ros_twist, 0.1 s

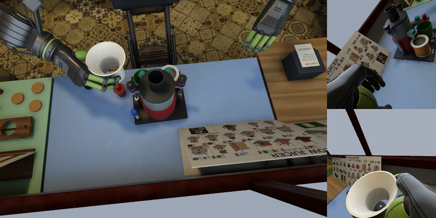R 458 -121 1087, -18 78 -60, 98 21 -1, 53, tips 15 13 124, 24 81 125, 6 82 125, -10 43 56, -22 42 51. L 365 339 1013, 0 0 -100, -76 65 0, 39, tips 15 -20 125, 21 -73 126, 4 -74 125, -12 -74 121, -28 -76 109. Base. Camera 722 1 1513, -29 2 -96, 13 99 -2

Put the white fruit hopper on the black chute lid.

right_twist: {linear: {x: 0.040, y: 0.227, z: 0.027}, angular: {x: 0.01, y: -0.01, z: 0.47}}
right_gripper: {position: 0.039}
right_thumb: {thumb_x: 0.000, thumb_y: 0.000, thumb_z: 0.000}
right_index: {index_x: 0.000, index_y: 0.000, index_z: 0.000}
right_middle: {middle_x: 0.000, middle_y: 0.000, middle_z: 0.000}
right_ring: {ring_x: 0.000, ring_y: 0.000, ring_z: 0.000}
right_little: {little_x: 0.000, little_y: 0.000, little_z: 0.000}
left_twist: {linear: {x: 0.000, y: 0.000, z: 0.000}, angular: {x: 0.00, y: 0.00, z: 0.00}}
left_gripper: {position: 0.039}
left_thumb: {thumb_x: 0.000, thumb_y: 0.000, thumb_z: 0.000}
left_index: {index_x: 0.000, index_y: 0.000, index_z: 0.000}
left_middle: {middle_x: 0.000, middle_y: 0.000, middle_z: 0.000}
left_ring: {ring_x: 0.000, ring_y: 0.000, ring_z: 0.000}
left_little: {little_x: 0.000, little_y: 0.000, little_z: 0.000}
cmd_vel: {linear: {x: 0.000, y: 0.000}, angular: {z: 0.00}}
